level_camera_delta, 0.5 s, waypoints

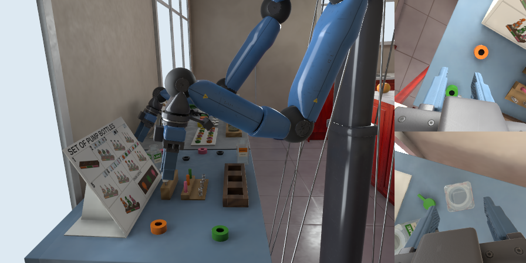R -292 373 1355, -50 85 -19, -36 0 93, 74. L -89 288 706, -21 98 -3, -17 0 99, 40. Base. Camera 499, -1 26 97, 100 5 0

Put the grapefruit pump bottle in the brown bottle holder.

R481532491500500500467 L500500500 B500500500
